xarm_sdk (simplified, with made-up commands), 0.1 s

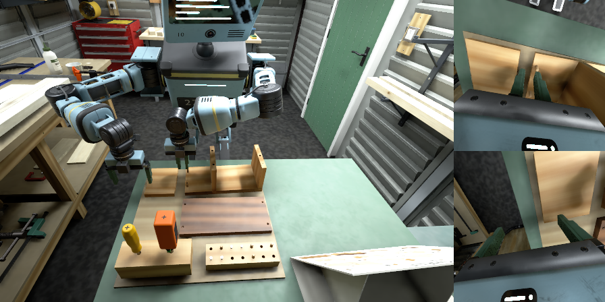R 486 -263 878, 0 1 -100, 0 100 1, 110. L 404 -92 871, 0 0 -100, 0 100 0, 19. Base. Camera 1045 13 1461, -78 8 -63, 7 100 4
right.set_servo_cartesian([485.7, -263.1, 878.2, 179.6, -0.2, -179.8])
right.set_gripper_position(850)
left.set_servo_cartesian([403.8, -91.8, 870.8, 179.7, 0.0, 179.8])
left.set_gripper_position(148)
base.move(0.0, 0.0, 0.0)

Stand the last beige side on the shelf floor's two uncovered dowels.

right.set_servo_cartesian([485.5, -262.9, 878.3, 179.6, -0.2, -179.8])
left.set_servo_cartesian([411.8, -92.0, 883.8, 179.9, 0.1, 179.8])
base.move(-0.1, 0.1, 0.0)
